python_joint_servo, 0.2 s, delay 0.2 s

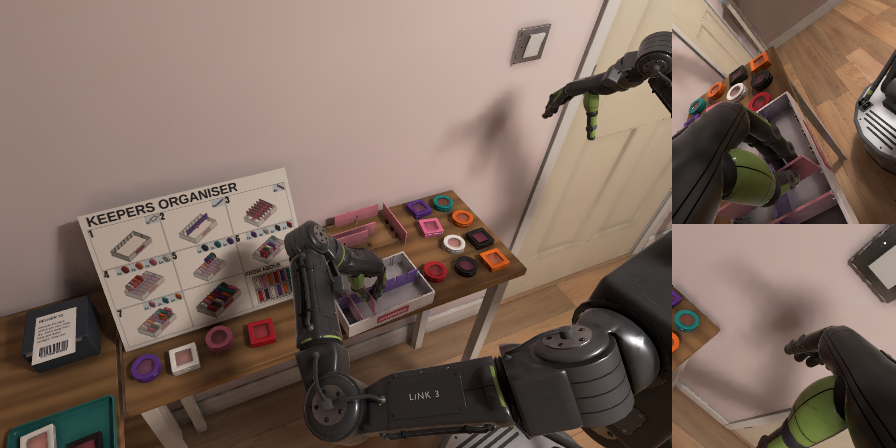R joints 72 65 -33 114 -107 102 -144, 450 -332 1078, 0 0 -100, 100 0 0, 96, tips 15 -12 123, 21 106 124, 4 106 125, -13 107 122, -28 104 102. L joints 49 51 -42 89 107 -93 -67, 429 243 859, -11 -7 -99, 14 99 -9, 0, tips 15 -40 124, 23 -54 125, 6 -54 125, -10 -43 56, -22 -42 51. Torso joints 354. Base. Camera -24 613 1621, 61 -39 -69, -54 -84 -1
right.servo_j([1.253, 1.128, -0.572, 1.985, -1.873, 1.785, -2.511])
right.gripper.move(0.096)
right.move_thumb(0.015, -0.012, 0.123)
right.move_index(0.021, 0.106, 0.124)
right.move_middle(0.004, 0.106, 0.125)
right.move_ring(-0.013, 0.107, 0.122)
right.move_little(-0.028, 0.104, 0.102)
left.servo_j([0.860, 0.894, -0.726, 1.547, 1.861, -1.629, -1.161])
left.gripper.move(0.000)
left.move_thumb(0.015, -0.040, 0.124)
left.move_index(0.023, -0.054, 0.125)
left.move_middle(0.006, -0.054, 0.125)
left.move_ring(-0.010, -0.043, 0.056)
left.move_little(-0.022, -0.042, 0.051)
torso.move(0.354)
base.move(0.000, 0.000, 0.000)

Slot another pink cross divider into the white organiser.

left.servo_j([0.811, 0.923, -0.707, 1.595, 1.846, -1.568, -1.200])
left.move_thumb(0.015, -0.050, 0.121)
left.move_index(0.022, -0.049, 0.123)
left.move_middle(0.005, -0.048, 0.122)
left.move_ring(-0.011, -0.044, 0.056)
